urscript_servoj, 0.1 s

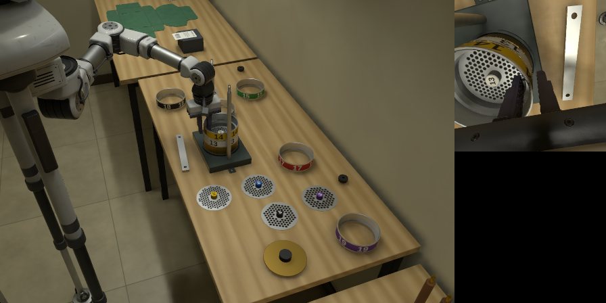R joints -44 94 96 117 89 82 38, 661 -107 117, 0 0 -100, -94 35 0, 20. Torso joints 664. Base. Camera -58 -1079 1034, 49 58 -65, 76 -65 0
servoj([-0.7682, 1.6446, 1.6799, 2.0471, 1.5554, 1.4398, 0.6558])
rq_move(209)
set_torso([0.664])
set_base([0.000, 0.000, 0.0000])

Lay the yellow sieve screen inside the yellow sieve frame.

servoj([-0.7687, 1.6456, 1.6780, 2.0475, 1.5538, 1.4405, 0.6562])
